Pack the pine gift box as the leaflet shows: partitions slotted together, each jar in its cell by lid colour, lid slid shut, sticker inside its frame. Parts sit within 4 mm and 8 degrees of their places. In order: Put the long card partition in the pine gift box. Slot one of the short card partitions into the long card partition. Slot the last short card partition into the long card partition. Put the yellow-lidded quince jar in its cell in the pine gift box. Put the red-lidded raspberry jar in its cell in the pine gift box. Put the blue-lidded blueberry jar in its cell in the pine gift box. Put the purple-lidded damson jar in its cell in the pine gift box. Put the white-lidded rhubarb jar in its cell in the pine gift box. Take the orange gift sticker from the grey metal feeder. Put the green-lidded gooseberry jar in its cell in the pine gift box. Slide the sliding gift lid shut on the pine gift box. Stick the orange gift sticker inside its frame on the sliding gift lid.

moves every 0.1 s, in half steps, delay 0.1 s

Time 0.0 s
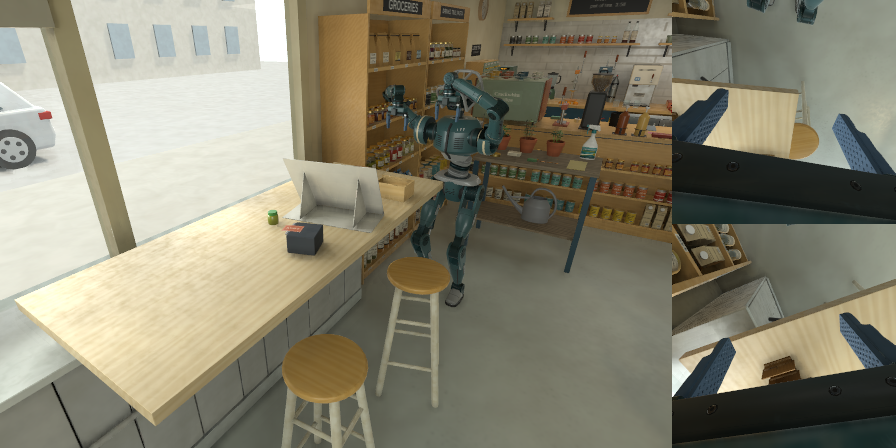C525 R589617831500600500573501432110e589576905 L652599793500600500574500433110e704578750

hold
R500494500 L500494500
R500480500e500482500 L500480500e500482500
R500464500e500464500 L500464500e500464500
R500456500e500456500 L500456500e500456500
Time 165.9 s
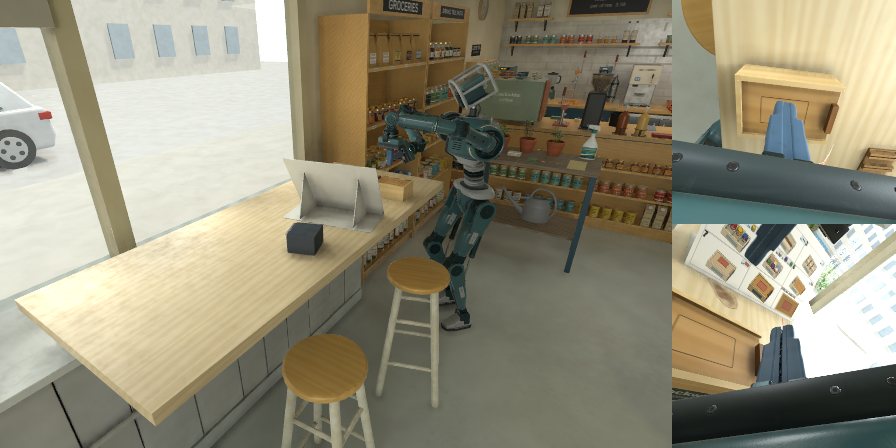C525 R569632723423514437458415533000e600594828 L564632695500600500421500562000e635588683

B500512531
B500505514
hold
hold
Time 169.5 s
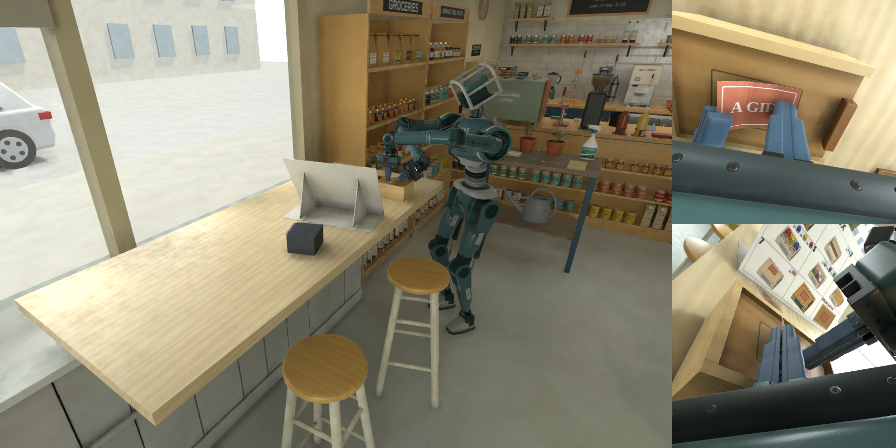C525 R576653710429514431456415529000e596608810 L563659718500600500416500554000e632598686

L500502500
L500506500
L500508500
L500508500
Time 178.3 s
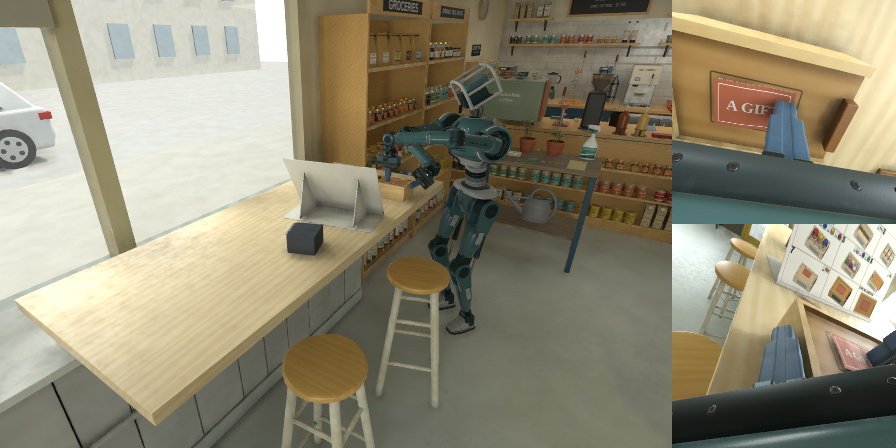C525 R590661699433520429438433541000e599620801 L563659718500600500416500555000e632598686

L529508479
L529508479
L529510479
L529510479
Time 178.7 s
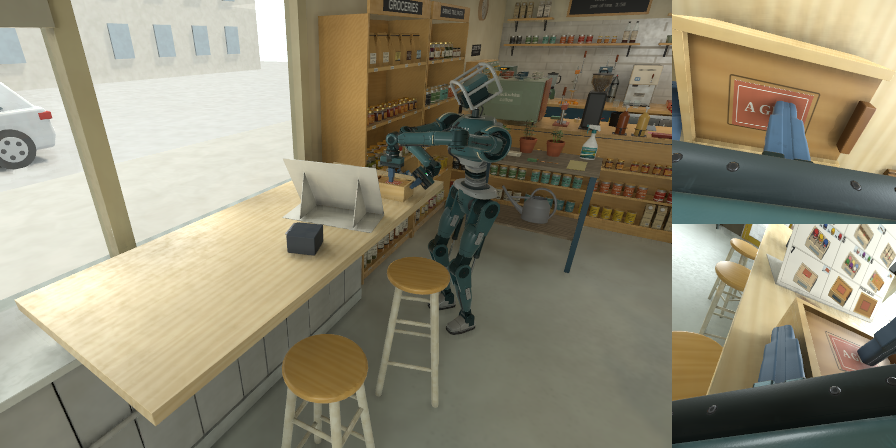C525 R590661699433520429438433540000e599620801 L568659715500600500417499555000e635598681

L529508479
L527508479
L527508479
L523508483
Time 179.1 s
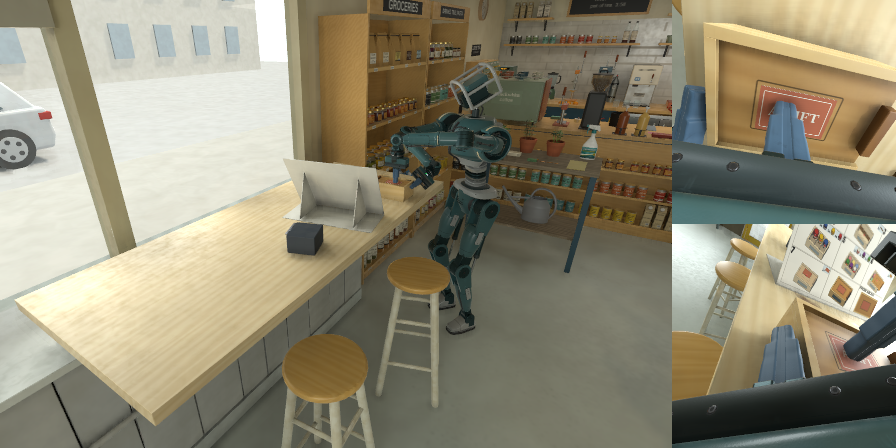C525 R590661699433520429438433540000e599620801 L573659712499600501417499555000e640597676

L514508489
hold
hold
R512490492 L504492496
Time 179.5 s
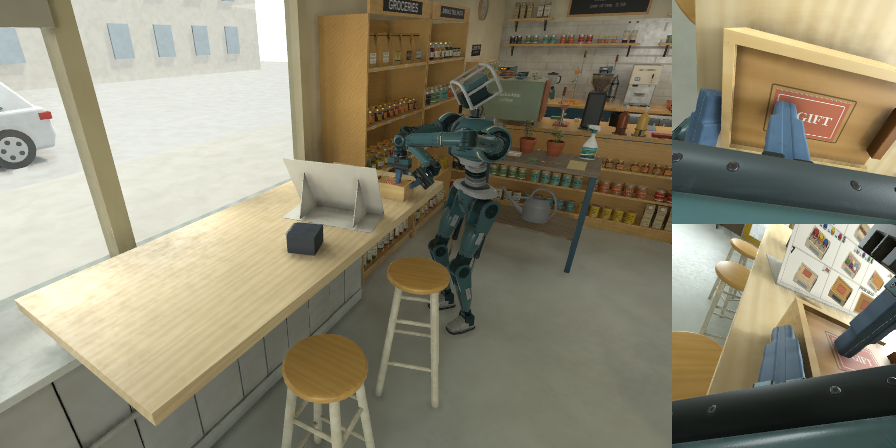C525 R590661699433520429438433540000e599620801 L575659710499600501417499555000e642597673

R527476487 L502474496
R542456498 L490452498
R547438514500500500540 L478442497500500500540
R551428528 L460434496
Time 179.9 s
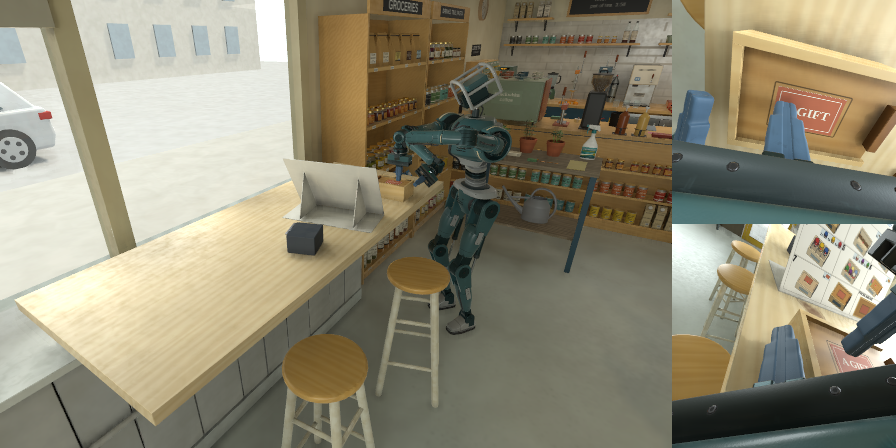C525 R595656698433520429438433540000e600617799 L575654709500600500416500555000e642595674

R551426532 L444428494
R541440526 L440428492
R529458519 L444434492
R514478509 L456452494
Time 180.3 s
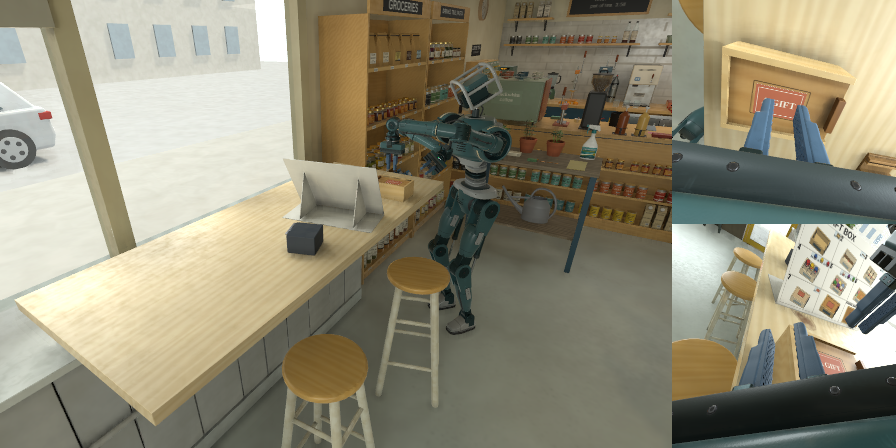C525 R606640704433520429437433540026e600608801 L564639708501600500416500555026e635591684

L470468497
L484484497
hold
hold
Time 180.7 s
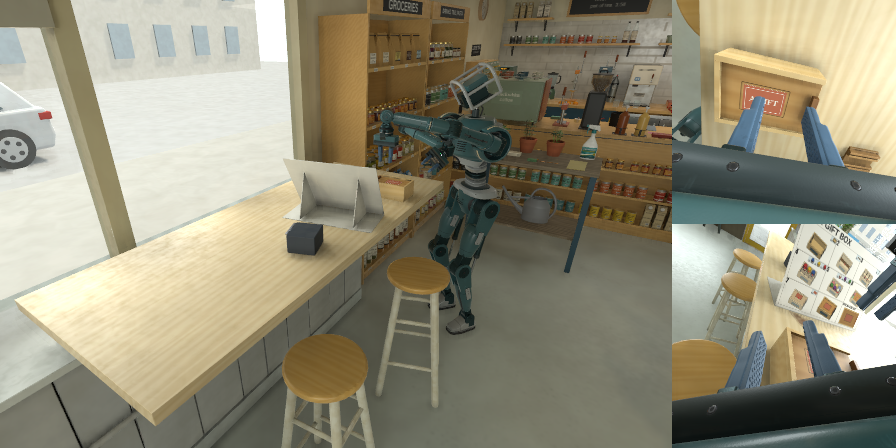C525 R607638705433520429438433541040e600606801 L557631707500600500416500555040e630590695

hold
hold
hold
L500500500500500498500
hold
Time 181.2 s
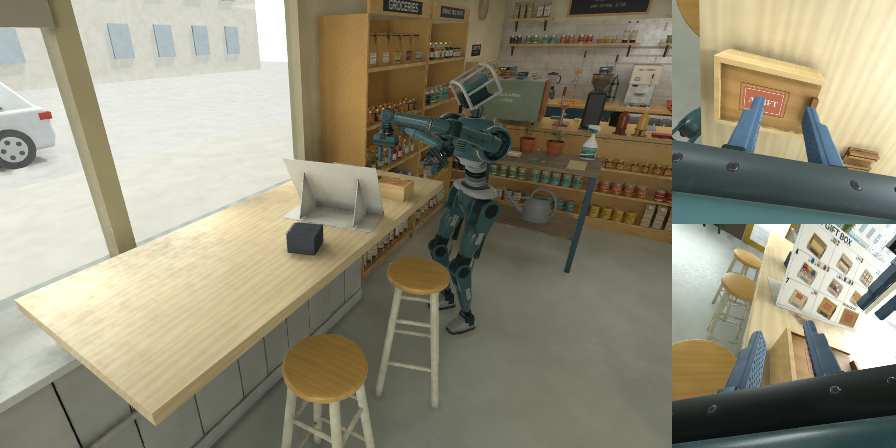C525 R607638705433520429438433541040e600606801 L557631707500600500416500555040e630590695

hold
hold
hold
hold
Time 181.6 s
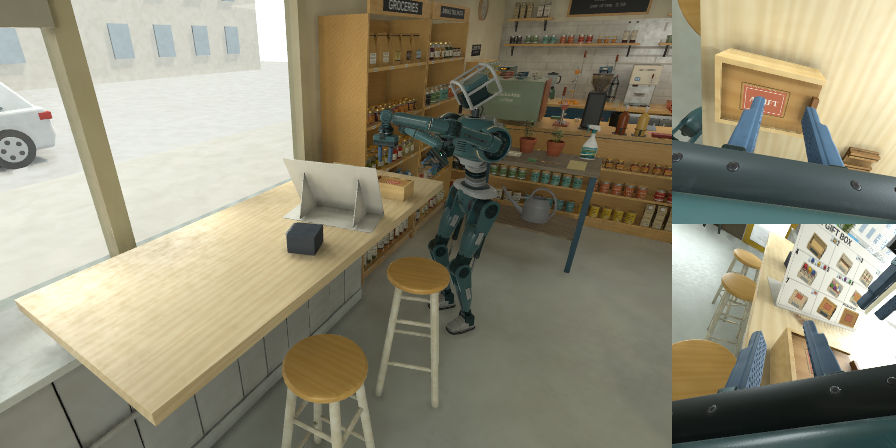C525 R607638705433520429438433541040e600606801 L557631707501600500416501555040e630590695

hold
hold
hold
hold
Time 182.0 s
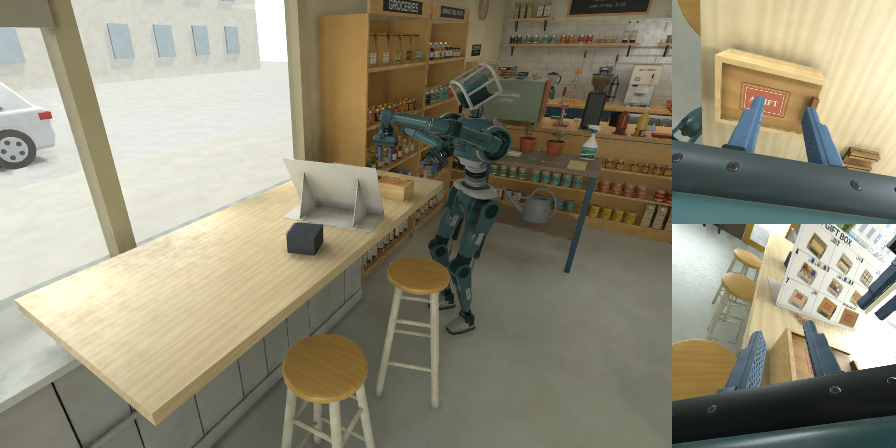C525 R607638705433520429438433541040e600606801 L557631707501600500416501555040e630590695

done
